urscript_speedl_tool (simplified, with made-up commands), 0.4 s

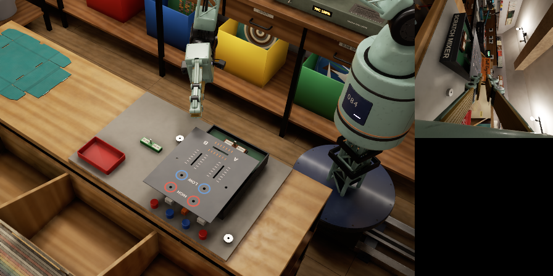R 1 1014 1013, -5 11 -99, -17 -98 -10, 12. Base. Camera 1154, 3 75 66, 100 -4 0

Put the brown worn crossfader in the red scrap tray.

speedl(in_tool([0.069, 0.037, 0.024, 0.70, 0.94, 0.01]), a=5)
rq_move(219)
set_base([0.000, 0.000, 0.000])
